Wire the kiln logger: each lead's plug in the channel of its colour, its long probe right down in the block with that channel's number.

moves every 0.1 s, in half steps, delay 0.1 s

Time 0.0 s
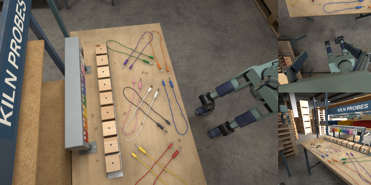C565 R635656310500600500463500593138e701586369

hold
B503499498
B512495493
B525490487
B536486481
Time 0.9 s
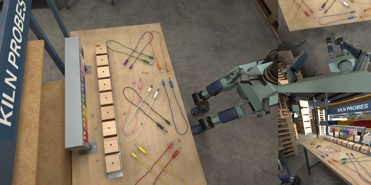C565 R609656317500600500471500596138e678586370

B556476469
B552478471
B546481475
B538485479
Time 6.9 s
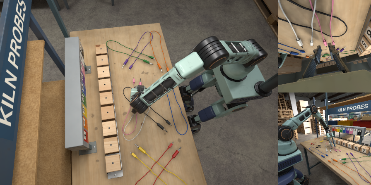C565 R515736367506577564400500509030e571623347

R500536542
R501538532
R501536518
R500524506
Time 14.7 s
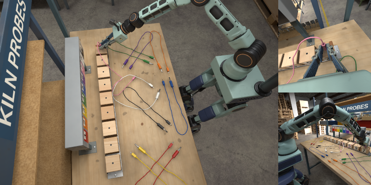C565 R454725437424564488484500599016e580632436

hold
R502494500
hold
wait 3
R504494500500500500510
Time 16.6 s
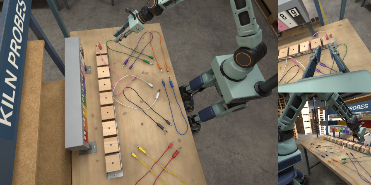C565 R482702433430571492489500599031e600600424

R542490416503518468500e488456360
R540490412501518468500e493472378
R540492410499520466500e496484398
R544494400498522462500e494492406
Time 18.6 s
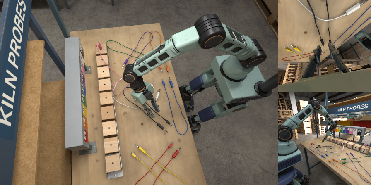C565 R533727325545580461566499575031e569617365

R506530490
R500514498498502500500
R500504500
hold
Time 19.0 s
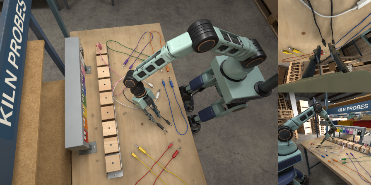C565 R535734321547577456568500573031e566622365

hold
hold
R508508492
R517518481500498500500
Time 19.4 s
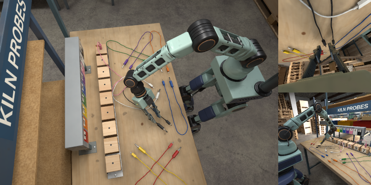C565 R535734321547577456568500573031e566622365

R527530473
R529538469500498500500
R521538477
R511532487
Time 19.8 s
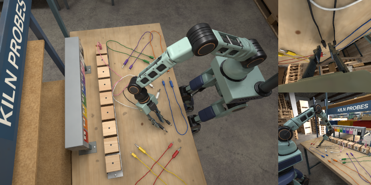C565 R540740316548577457567500574031e565624362

R504522496
R502514498
hold
hold
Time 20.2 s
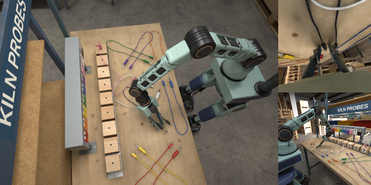C565 R541745315548576457567500574031e564627361

R500506500500500500490
R500506500500500500490
R498506500500500500490
R498504500500500502479
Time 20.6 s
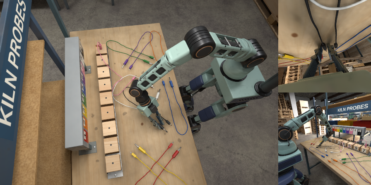C565 R541745315548576457567500574021e564627362

hold
hold
R498504500
hold
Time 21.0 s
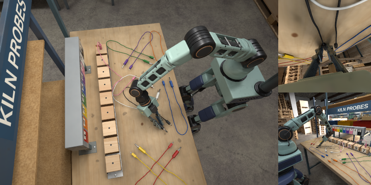C565 R542745315548576457567500574016e564627362

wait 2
R498490500
R498472500
R500444500
R500424502502500500500
R492408510504496502500
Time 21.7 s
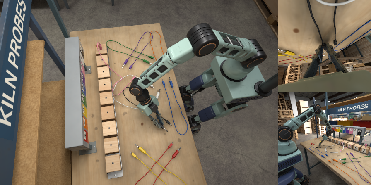C565 R541739315547577456567501574016e566622362

R483400523508492508500
R472402543513488515500
R463408560517484521500
R451418574521480527500
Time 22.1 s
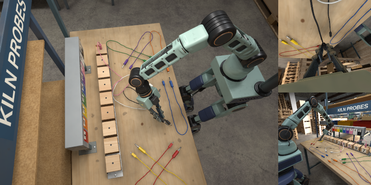C565 R538718320543582464563501577016e576609363

R445422582525476531500
R444424587524476535500
R444424589522476537500
R444424590520476537500
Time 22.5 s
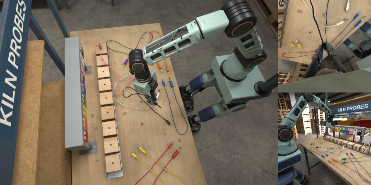C565 R527701337527595484550501587016e586598364

R444424590520476539500
R444432590518476541500
R444442590516476541500
R442466595514476539500
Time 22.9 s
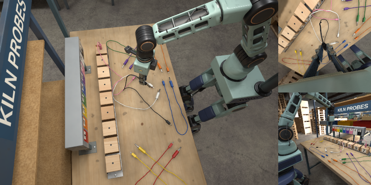C565 R514684357499600499533501594016e598589369

R440488599512476540500
R436510603508476542500
R436524605506476544500
R438530601504476542500
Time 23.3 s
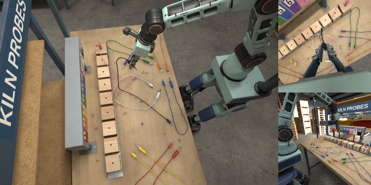C565 R503680375472596505517500599016e605585375

R442532595502478540500
R450528584499482534500e481510561
R455524574499486530500e481516567
R459522564499486526500e482522585
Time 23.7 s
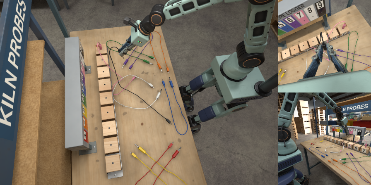C565 R490686397445584500500500600016e603586387

R451524560497486526500e481534609
R430526557497486526500e472558635
R414532550497488522500e464578636
R409538528495494516500e450582594
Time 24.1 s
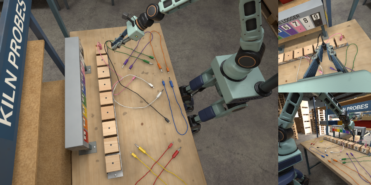C565 R479691411431572493489499599016e598594408

R420548505496498510500
R442560493
R464566492
R484562495
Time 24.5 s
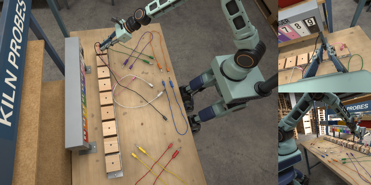C565 R462701416425565488484500599016e587609421

R494552496
R500534498
R500520500
hold
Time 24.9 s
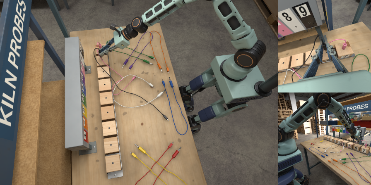C565 R458714415424564488485500599016e583618428

hold
hold
R500500498
hold
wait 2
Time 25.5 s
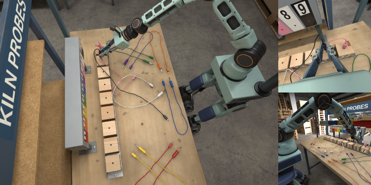C565 R458715415424564488484500599016e583619428

R500504500
R500506500
R500508500
R502510500
R502514500
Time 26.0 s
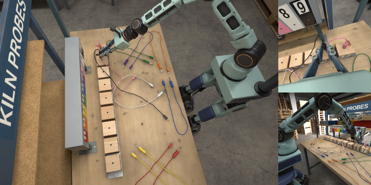C565 R458716415424564488484500599016e583620429

R500516502
R500516500
R500512498
R500504498
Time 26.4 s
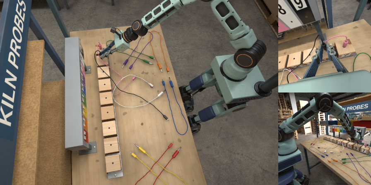C565 R459719415424564488484500599016e582623431

hold
hold
hold
R500516498
R498530498
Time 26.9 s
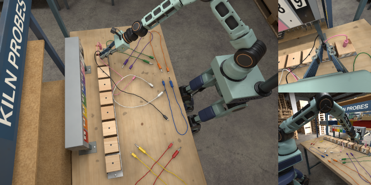C565 R459720415424564488485500599016e582623432

R496542500
R496546500
R496552500
R494540498
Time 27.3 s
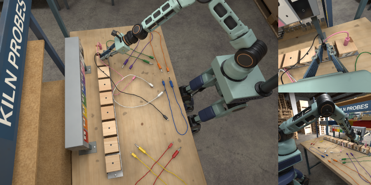C565 R458725415423563488484500599017e582629435

R496532498
hold
hold
R498522498
R500514500
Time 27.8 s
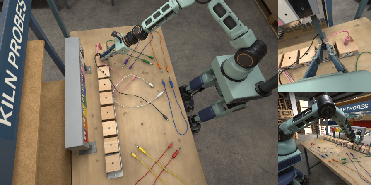C565 R458725415423562488484499599016e582631437

R502506500
R504498500
R504496500
hold
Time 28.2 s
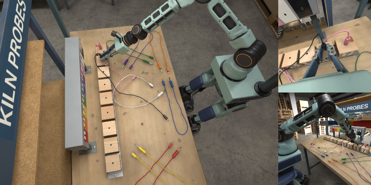C565 R458725415424564488484500599016e582629435

hold
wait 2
R504496500500500500510
hold
R510492502500500500510
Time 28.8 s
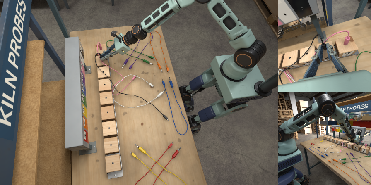C565 R458725415424564488484500599016e582628435

R516490503
R530478505500500500503
R544462508
R558446509
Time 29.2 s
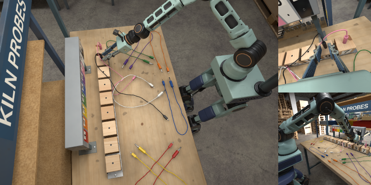C565 R461723415424564488485500599029e585625436

R568434509500498498500
R578430501500496492500
R581438484501494484500
R575456467505490474500
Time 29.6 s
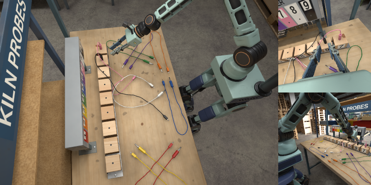C565 R477709417426566488483500599030e599610435

R564472453507488468500
R556480448508488464500e490442366
R559490437510484456500e489466388
R567500423516482447500e482482399
